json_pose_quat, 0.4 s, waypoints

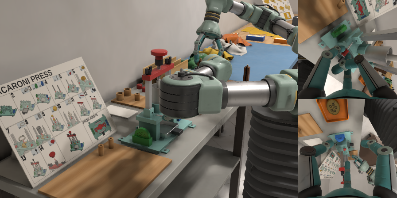R 457 -198 229, 6 44 -90, -69 67 28, 77, tips 0 -47 147, 40 23 146, -40 23 146. L 487 122 123, 67 -10 -74, 73 -11 67, 23, tips 0 -28 102, 14 -7 150, -13 -7 151. Base. Camera 102 1189 620, 36 -86 -37, -92 -39 0
{"right": {"position": [0.457, -0.198, 0.229], "rotation": [0.109, -0.358, 0.906, 0.198], "gripper": 0.077, "thumb": [0.000, -0.047, 0.147], "index": [0.040, 0.023, 0.146], "middle": [-0.040, 0.023, 0.146]}, "left": {"position": [0.487, 0.122, 0.123], "rotation": [0.272, 0.706, 0.609, 0.237], "gripper": 0.023, "thumb": [0.000, -0.028, 0.102], "index": [0.014, -0.007, 0.150], "middle": [-0.013, -0.007, 0.151]}, "base": [0.000, 0.000, 0.000]}

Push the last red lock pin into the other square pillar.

{"right": {"gripper": 0.078, "index": [0.041, 0.024, 0.146], "middle": [-0.040, 0.024, 0.146]}, "left": {"position": [0.499, 0.120, 0.125], "rotation": [0.287, 0.700, 0.604, 0.249], "gripper": 0.009, "thumb": [0.000, -0.029, 0.102], "index": [0.007, -0.006, 0.148], "middle": [-0.006, -0.006, 0.148]}}
